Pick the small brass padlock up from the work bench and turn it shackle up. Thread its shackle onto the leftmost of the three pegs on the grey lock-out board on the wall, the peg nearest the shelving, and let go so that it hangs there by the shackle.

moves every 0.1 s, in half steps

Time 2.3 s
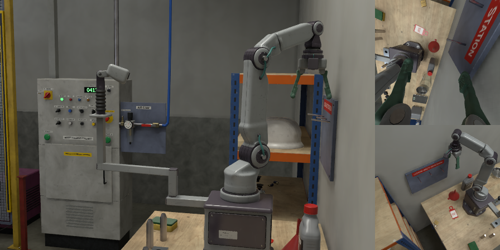C507 R602524615499600500598501480100

R500500500500500500462
R498502504501498502500
R495502512503496500500
R491506526507490502500
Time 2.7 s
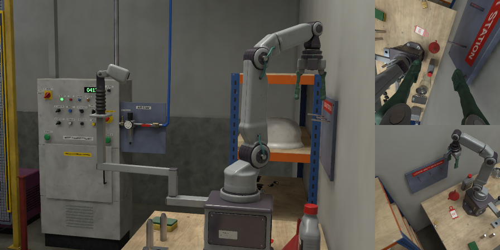C507 R601524617499600501598501482063

R484512540510482502500
R477520556515476503500
R473526570519472505500
R472534581518468506500
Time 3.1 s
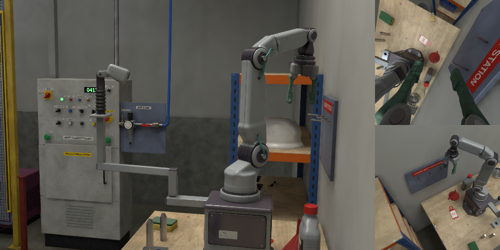C507 R596529630495599512600505501062

R471538590516466507500
R473542596509468508500
R477544597501472507500
R477548597495476507500
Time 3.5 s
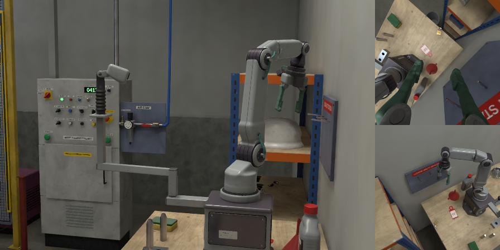C507 R590538650486598513597510524062

R479554593491478505500
R478562589488482502500
R477570585489488499500
R477578575489492496500
